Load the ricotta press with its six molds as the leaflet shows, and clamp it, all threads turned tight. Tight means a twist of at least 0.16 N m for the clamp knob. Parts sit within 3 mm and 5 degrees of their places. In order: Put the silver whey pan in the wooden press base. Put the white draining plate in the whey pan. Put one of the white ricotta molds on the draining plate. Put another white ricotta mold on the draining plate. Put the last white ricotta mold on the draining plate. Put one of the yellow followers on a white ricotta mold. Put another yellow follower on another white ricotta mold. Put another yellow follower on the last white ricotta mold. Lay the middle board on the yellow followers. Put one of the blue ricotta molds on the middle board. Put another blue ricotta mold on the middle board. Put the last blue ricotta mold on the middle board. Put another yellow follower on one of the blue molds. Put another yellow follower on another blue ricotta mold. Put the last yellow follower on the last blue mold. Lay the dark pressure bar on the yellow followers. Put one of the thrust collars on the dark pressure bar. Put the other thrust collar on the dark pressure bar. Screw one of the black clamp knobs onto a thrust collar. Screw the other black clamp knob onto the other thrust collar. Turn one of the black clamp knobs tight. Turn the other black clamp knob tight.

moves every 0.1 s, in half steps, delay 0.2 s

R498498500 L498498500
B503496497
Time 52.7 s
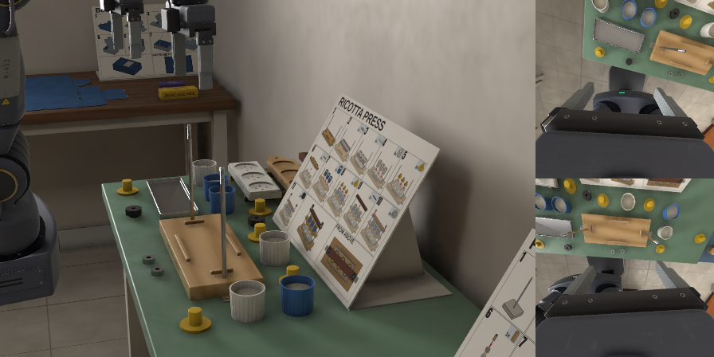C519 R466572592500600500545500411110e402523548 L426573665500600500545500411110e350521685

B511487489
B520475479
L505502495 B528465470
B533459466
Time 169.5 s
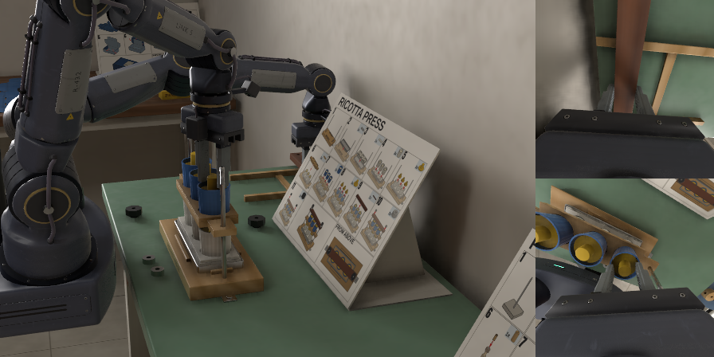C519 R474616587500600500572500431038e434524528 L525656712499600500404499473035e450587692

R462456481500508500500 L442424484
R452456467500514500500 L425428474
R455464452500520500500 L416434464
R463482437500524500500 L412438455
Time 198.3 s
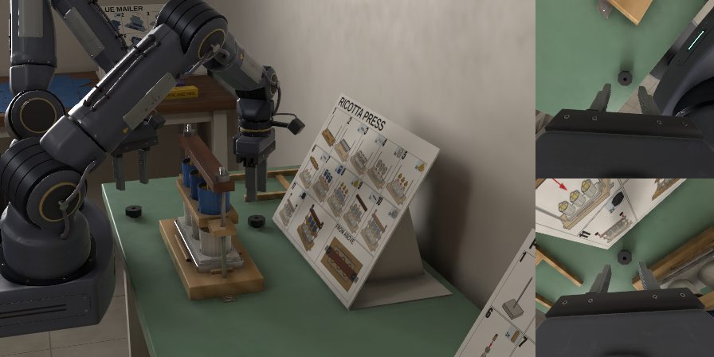C519 R492643645500600500470500405049e468548579 L426643659499600500430499429050e379524676

R498552499
R498560499500502500500
R498552499
R500536498
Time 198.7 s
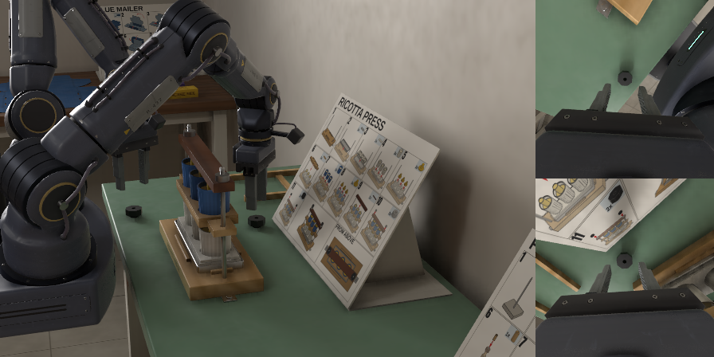C519 R491649645500600500469500405049e469550581 L426643659499600500430499429050e379524676

R500518498
hold
hold
R498498499502500500472
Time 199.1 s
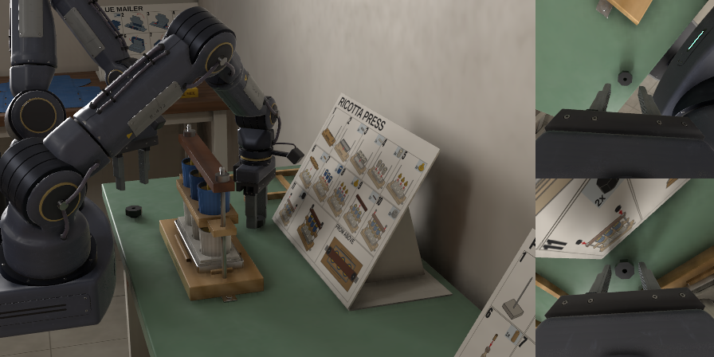C519 R491658645500600499468499405049e471554584 L426643659499600500430499429050e379523676

hold
hold
hold
hold
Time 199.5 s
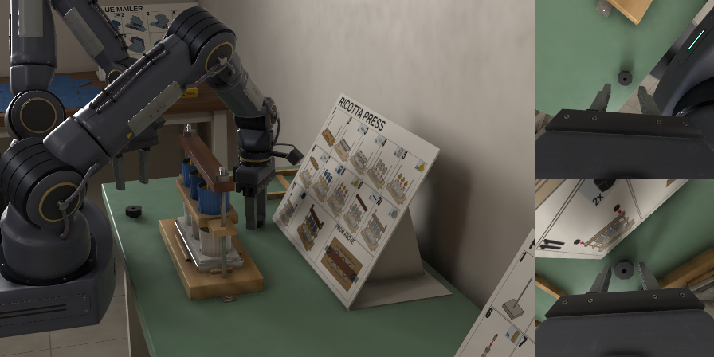C519 R491658645500600500468500405047e471554584 L426643659499600500430499429050e379523676

hold
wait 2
R500482498
R503464495500498500500
R513442488500494500500
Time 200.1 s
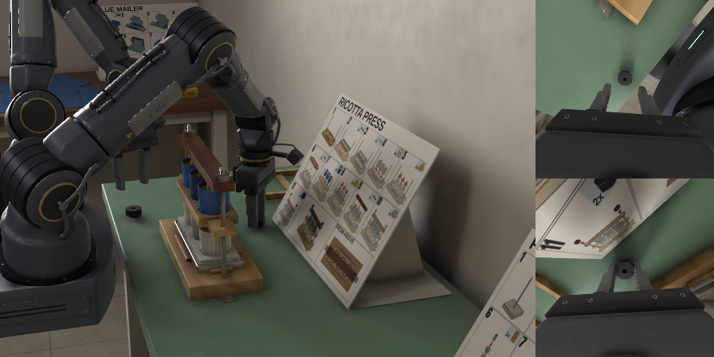C519 R491658645500600500468500405032e471554584 L426643659499600500430499429050e379523676

R525430477500490500500
R538426461500480500500
R542432448500472500500
R538436441500466500500
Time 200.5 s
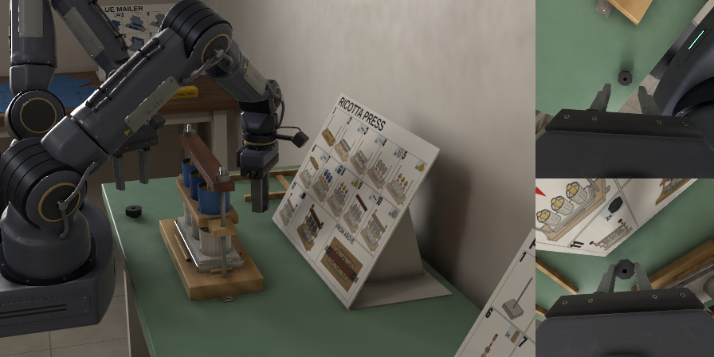C519 R494647642500600500473500404032e469549579 L426643659499600500430499429050e379523676

R531444436498464500500
R524450434498464500500 L500498498
R519450429500464500500
R510452427500464500500e491480432
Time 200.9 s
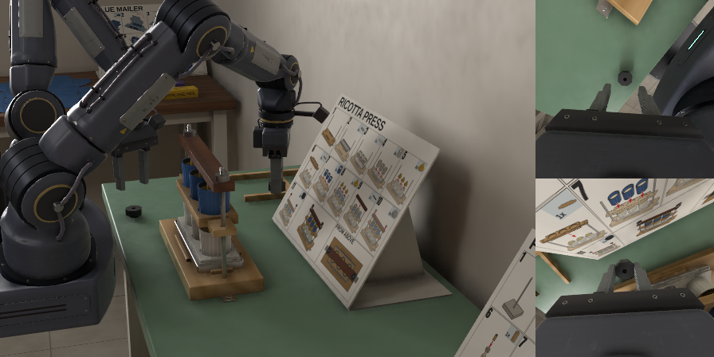C519 R503634630500600500496500400032e469544566 L426643659499600500430499429050e379524676

R506452426500464500500
R502454427498464500500
R496454427498464500500
R489454424500462500500
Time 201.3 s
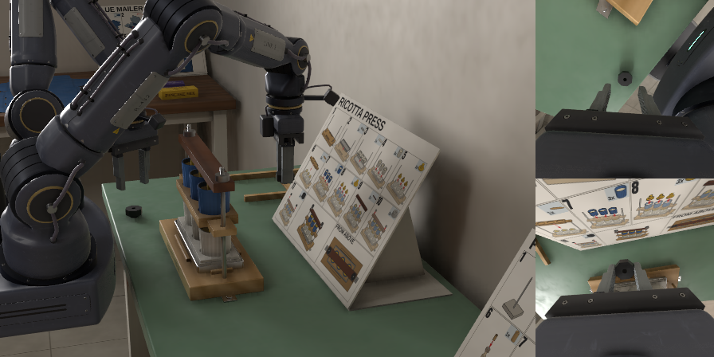C519 R506623615500600501524501403032e467539551 L426643659499600500430499429050e379523676

R485454425500464500500
R479456427498464500500
R473458428498464500500
R466460432500464500500
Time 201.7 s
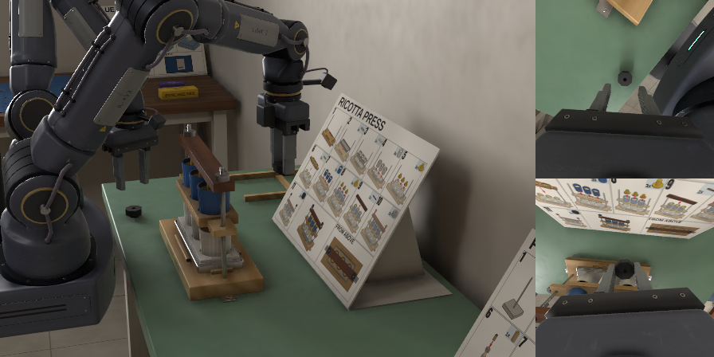C519 R504613599500600500549500413032e459534538 L426643659499600500430499429050e379523676

R460460432500464500500
R450460432498464500500
R440462437498468500500
R434470445500476500500
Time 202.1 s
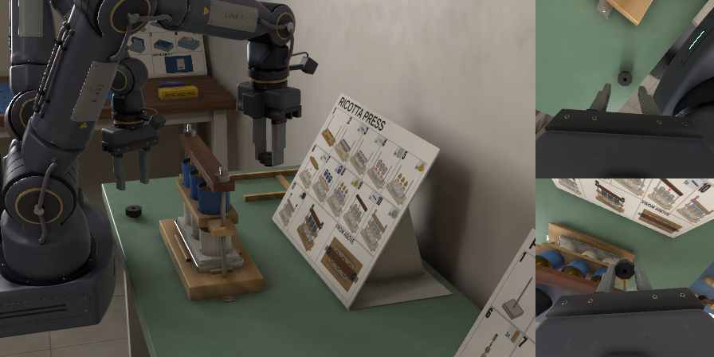C519 R498605584501600500571500430032e445528528 L426643659499600500430499429050e379523676

R433480455500484502500
R448492474
R464502487
R483504496
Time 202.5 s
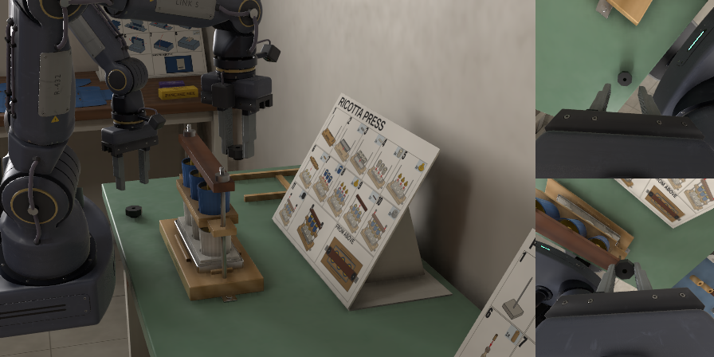C519 R484598572500600500583500445032e426524522 L426643659499600500430499429050e379523676

R494500500500500500500
hold
hold
hold
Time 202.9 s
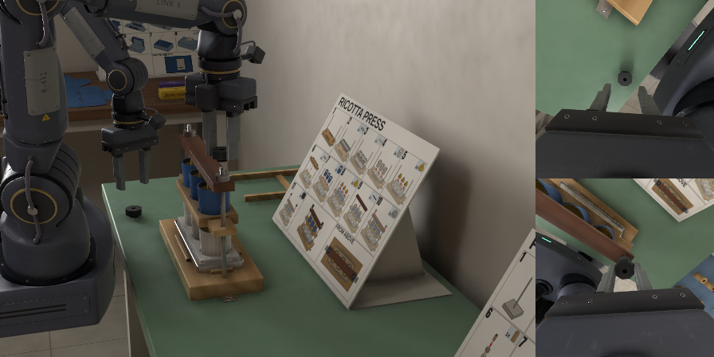C519 R479599570500600500584500445032e421523522 L426643659499600500430499429050e379523676

hold
R498500500
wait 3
R498506499 L498516499
R498512499 L498534499
R498512500 L500552500
R500508500 L500562500e587524533
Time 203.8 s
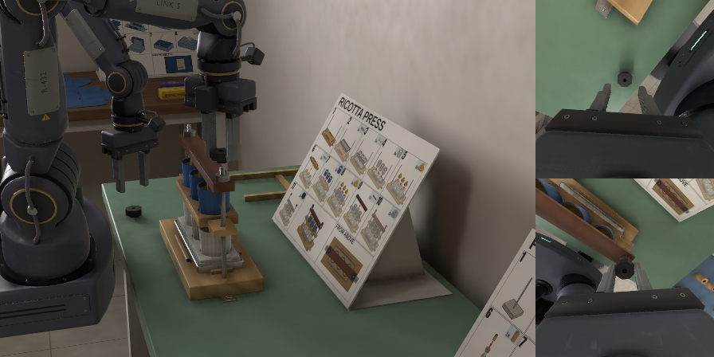C519 R479600570500600500584500445032e421523522 L426645659499600500430499429050e381524677

R500506500 L498554499e577524526
R498506499 L498536499500500498472e555518513
R498508499 L498518499e528508505
R498508499
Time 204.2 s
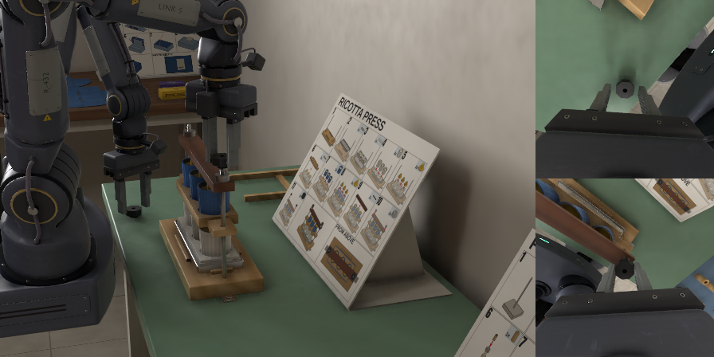C519 R479602571500600500584500445032e421523522 L426657659499600500430499429050e398528683

hold
R498500500
hold
hold
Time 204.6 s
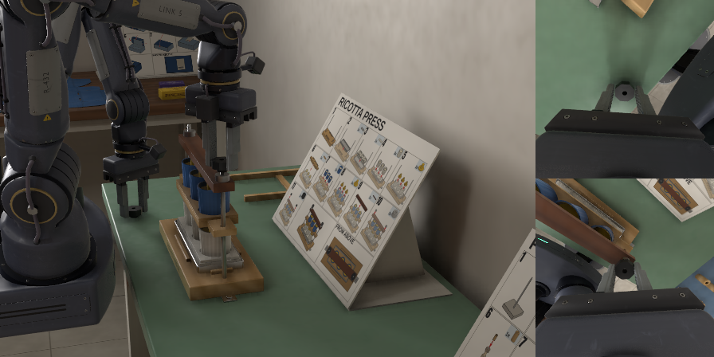C519 R479603570500600500584500445032e422523522 L426658659500600500430500429033e401529683

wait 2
L500482500
L502462500500498500500
L509440502500488500500
L516428504500478500500
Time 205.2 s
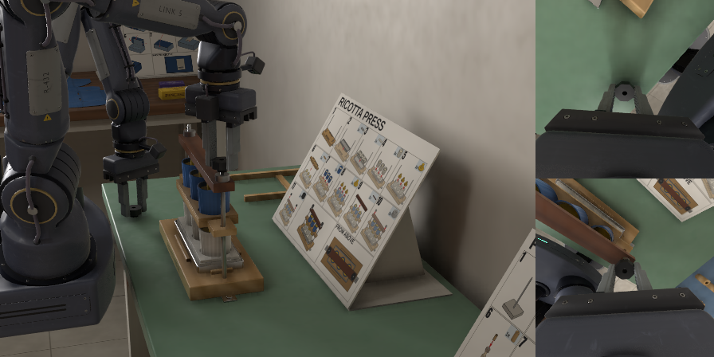C519 R479603570500600500584500445032e422523522 L426657659500600500430500429032e399529683

L519428503500470500500
L523438502500466500500
L527444501500462500500
L529448501500462500500
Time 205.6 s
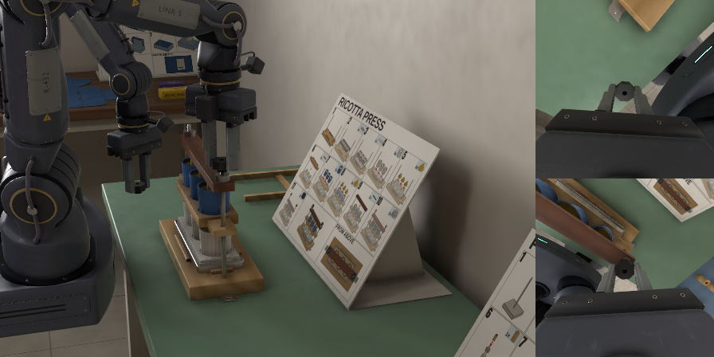C519 R479603570500600500584500445032e422523522 L429643659500600500440500420032e382524678

L529450501500464500500
L531450498500464500500
L532452496500462500500
L533452493500462500500
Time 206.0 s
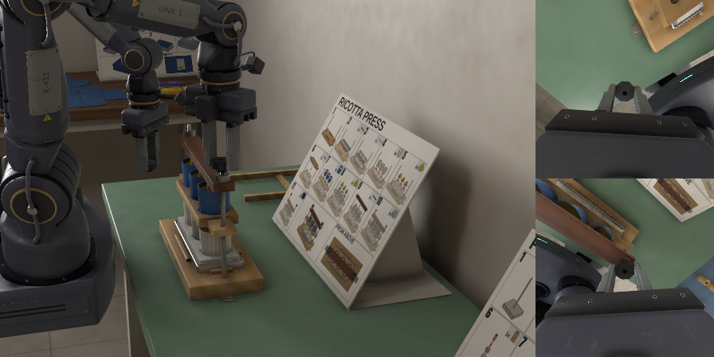C519 R479603570500600500584500445032e422523522 L435631659500600500465500406032e376523675

L530452490500462500500
L530452488500464500500
L531452486500462500500
L530454482500462500500
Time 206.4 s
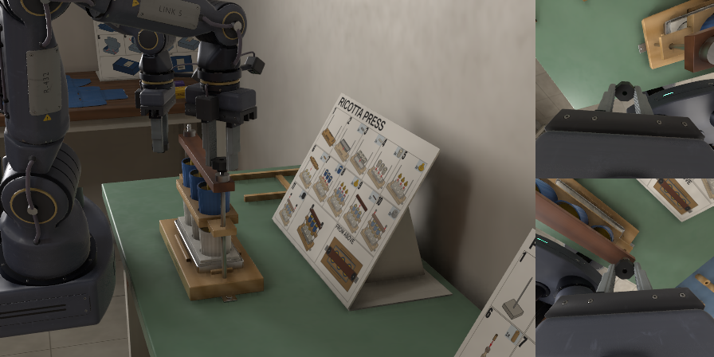C519 R479603570500600500584500445032e422523522 L443621658500600500493500400032e377523675

L529454478500462498500
L527454477500464498500
L526456473500462500500
L525456469500462500500
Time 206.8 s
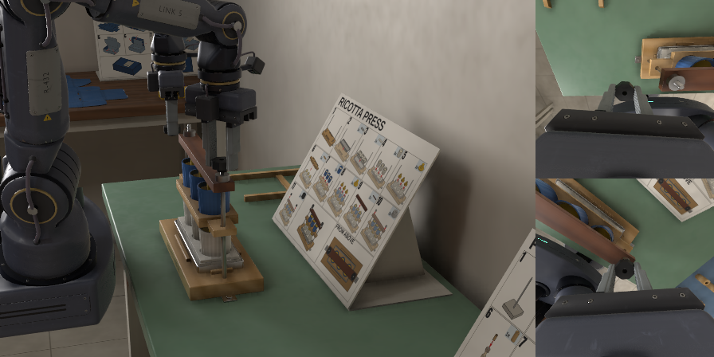C519 R479603570500600500584500445032e422523522 L449611654500600500521500402032e379523675

L525456462500464500500
L523458455500466500500
L521468451500474500500
L513482455500484500500
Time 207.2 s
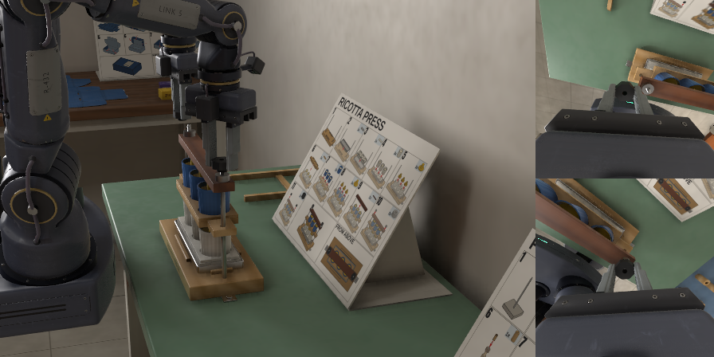C519 R479603570500600500584500445032e422523522 L455601648500600501548500412032e385523675

L506502467498492500500
L503514481498496499500
L500512494
L498504499
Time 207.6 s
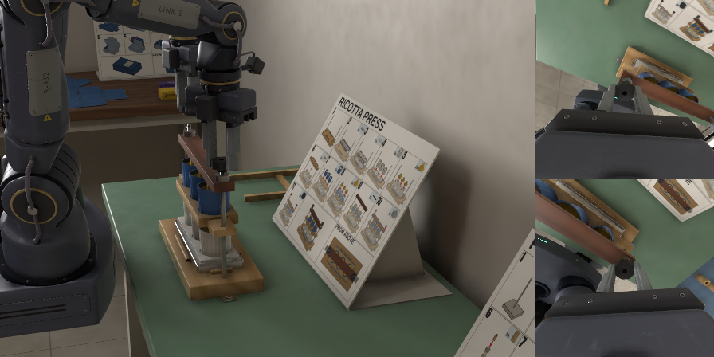C519 R479603570500600500584500445032e422523522 L459597638500600500560501420032e392523675

hold
hold
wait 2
L498504500
L498510500
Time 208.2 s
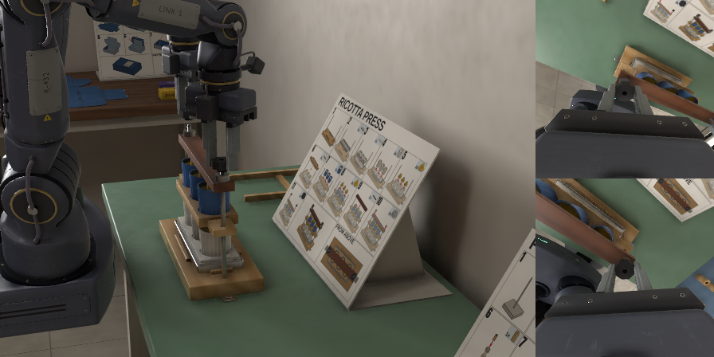C519 R479603570500600500584500445032e422523522 L459599637500600500560500420032e392524675

L498512500
L498510499
L498508499
L498506500
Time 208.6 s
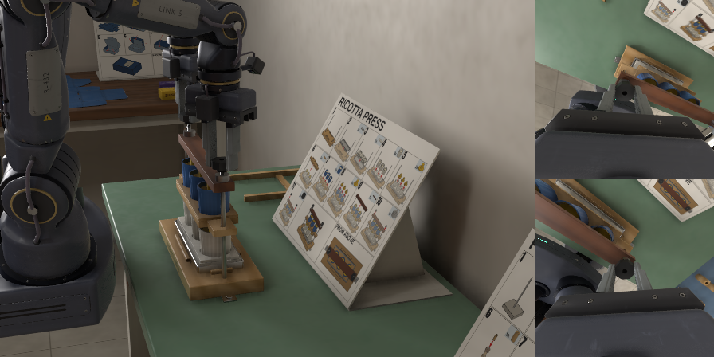C519 R479603570500600500584500445032e422523522 L459601637500600500560500420032e392524675

L498506500
L498506500
hold
L498500499500500500500
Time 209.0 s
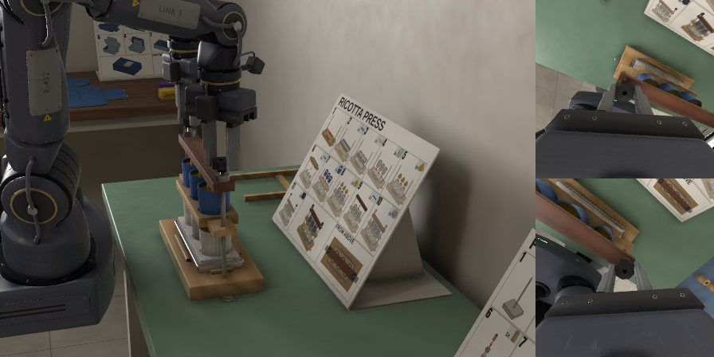C519 R479603570500600500584500445032e422523522 L459603638500600500560500420032e393524675

hold
hold
R498500500500536500500 L498500499500548500500
R498500500500572500500 L500500498500596500500
